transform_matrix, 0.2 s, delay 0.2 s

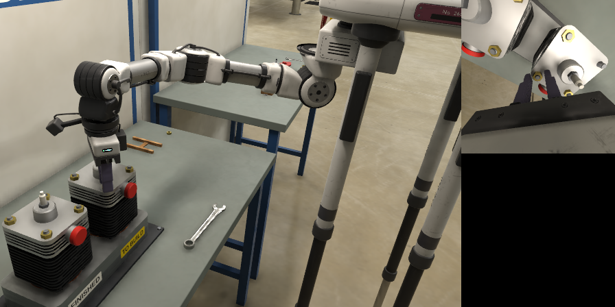R 565 536 225, 0 0 -100, 73 -68 0, 26. Base. Camera 100 1104 695, 28 -83 -48, -93 -36 8
matrix: 0.684 0.729 0.001 0.565 0.729 -0.684 -0.003 0.536 -0.002 0.003 -1.000 0.225; gripper: 0.026
base: 0.000 0.000 0.000

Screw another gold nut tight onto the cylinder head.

matrix: -0.213 0.977 0.004 0.565 0.977 0.213 -0.001 0.536 -0.002 0.003 -1.000 0.224
